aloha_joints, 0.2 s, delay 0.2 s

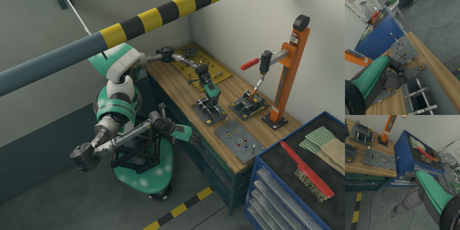R joints 53 113 -21 128 100 -64 30, 421 -355 277, 0 0 -100, 100 0 0, 96, tips 15 -12 123, 21 106 124, 4 106 125, -13 107 122, -28 104 102. L joints 86 36 -73 92 82 -58 -5, 573 16 115, 1 -5 -100, -53 85 -5, 1, tips 15 -39 124, 24 -55 125, 6 -54 125, -10 -43 56, -22 -42 51. Torso joints 190. Base. Camera 504 -985 1217, -12 64 -76, 99 1 -15
[1.498, 0.624, -1.278, 1.608, 1.434, -1.016, -0.088, 0.01, 0.015, -0.039, 0.124, 0.024, -0.055, 0.125, 0.006, -0.054, 0.125, -0.010, -0.043, 0.056, -0.022, -0.042, 0.051, 0.924, 1.977, -0.366, 2.230, 1.748, -1.119, 0.526, 1.00, 0.015, -0.012, 0.123, 0.021, 0.106, 0.124, 0.004, 0.106, 0.125, -0.013, 0.107, 0.122, -0.028, 0.104, 0.102, 0.190, 0.000, 0.000, 0.000]

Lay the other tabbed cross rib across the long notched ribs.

[1.467, 0.615, -1.284, 1.591, 1.421, -0.982, -0.111, 0.00, 0.017, -0.057, 0.117, 0.022, -0.045, 0.122, 0.006, -0.043, 0.119, -0.010, -0.043, 0.056, -0.021, -0.042, 0.051, 0.926, 1.978, -0.369, 2.229, 1.750, -1.117, 0.524, 1.00, 0.015, -0.012, 0.123, 0.021, 0.106, 0.124, 0.004, 0.106, 0.125, -0.013, 0.107, 0.122, -0.028, 0.104, 0.102, 0.190, 0.000, 0.000, 0.000]
